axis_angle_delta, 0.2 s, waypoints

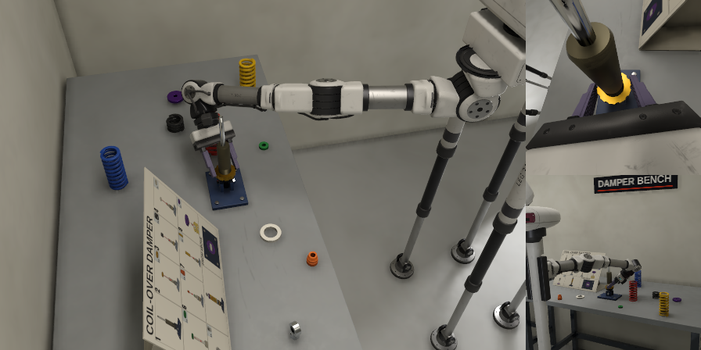R 849 -147 862, -12 76 -63, 99 15 0, 57. Base. Camera 1057 861 1937, -20 -65 -73, -95 30 0

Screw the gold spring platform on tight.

position: 0.0 0.1 0.0; rotation: 0.00 0.00 -1.00 5.0; gripper: 4.7
